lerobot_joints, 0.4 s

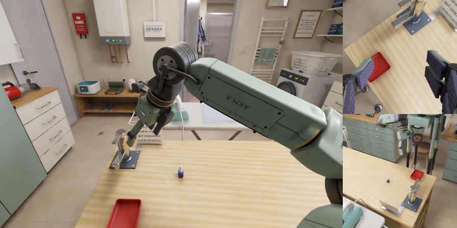R joints 65 111 -54 116 -59 82 11, 633 91 282, 30 38 -88, 79 -61 0, 80. Torso joints 607. Camera 247 2 547, 89 2 -45, 2 -100 0
{"j1.pos": 65.1, "j2.pos": 110.7, "j3.pos": -53.5, "j4.pos": 115.5, "j5.pos": -59.3, "j6.pos": 82.2, "j7.pos": 11.2, "grip.pos": 67, "t1.pos": 607.0}

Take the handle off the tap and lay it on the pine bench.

{"j1.pos": 51.9, "j2.pos": 109.8, "j3.pos": -62.3, "j4.pos": 112.1, "j5.pos": -77.6, "j6.pos": 77.4, "j7.pos": 31.5, "grip.pos": 67, "t1.pos": 608.6}
